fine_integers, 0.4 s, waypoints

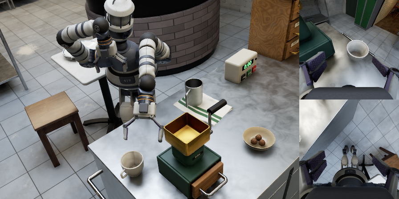R 343 10 188, 0 0 -100, 0 -100 0, 120. L 719 196 104, 82 -5 -58, -1 -100 8, 120. Camera 1461 402 861, -79 -16 -60, -11 99 -12
34313,1040,18838,-31404,26,-4,11996,71854,19580,10359,27256,380,14096,11985

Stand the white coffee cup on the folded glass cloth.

34321,1024,18831,-31404,27,17,12000,75618,16196,9913,26279,-1894,15631,11984
